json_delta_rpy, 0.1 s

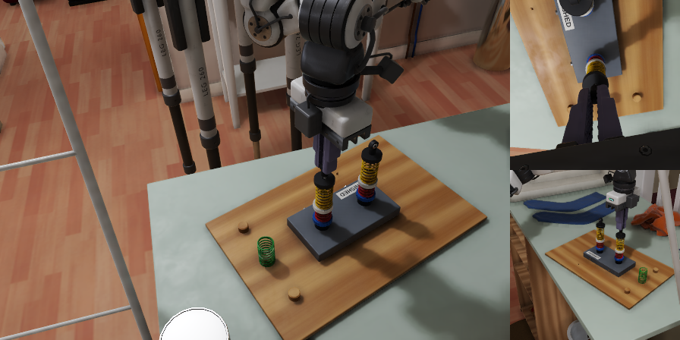R 690 -223 179, 0 0 -100, 100 -3 0, 7. Base. Camera 1026 -535 624, -61 35 -71, 56 83 -8

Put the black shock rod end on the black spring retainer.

{"arm": {"position": {"x": -0.7, "y": 0.3, "z": -1.5}, "grip": 0.06}}
